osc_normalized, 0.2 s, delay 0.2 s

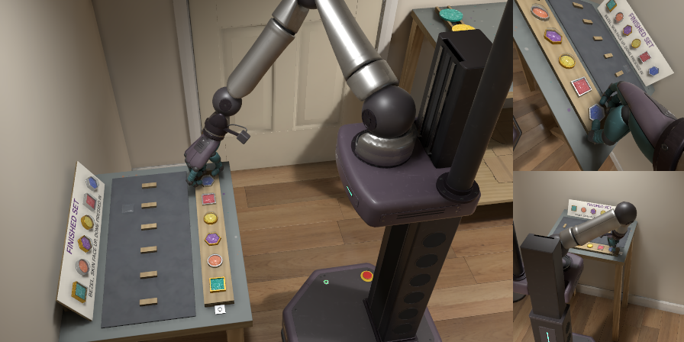R 470 -172 863, -9 -4 -100, 87 49 -10, 20, tips 16 22 107, 17 71 107, 7 44 69, -10 41 62, -22 40 55. Base. Camera 486 878 1917, -10 -71 -70, -99 15 -1

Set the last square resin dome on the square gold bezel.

[0.152, 0.038, 0.018, 0.011, -0.019, 0.179, 0.57, 0.000, 0.000, 0.000, -0.006, 0.010, -0.001, 0.000, -0.001, 0.008, 0.000, 0.000, 0.000, 0.000, 0.000, 0.000, 0.000, 0.000, 0.000]
